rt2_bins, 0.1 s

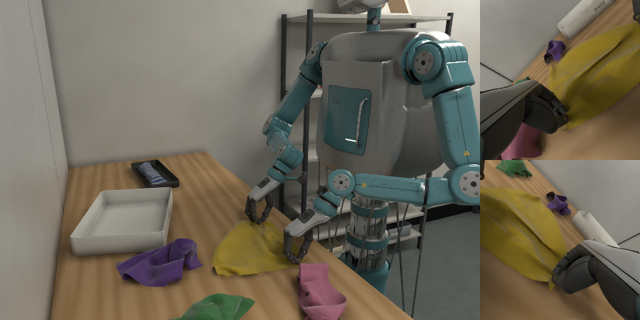R 386 -54 14, 0 0 -100, 100 -4 0, 0, tips 16 44 121, 20 56 124, 5 56 123. L 394 186 14, 0 -1 -100, -100 4 0, 0, tips 16 -43 122, 21 -56 124, 4 -55 123. Base. Camera 849 914 532, -36 -89 -29, -92 38 -2

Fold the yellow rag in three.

0 128 128 128 128 128 128 255 128 128 128 128 128 128 128 128 128 128 128 128 128 128 128 255 128 127 127 128 130 127 128 129 128 128 128 128
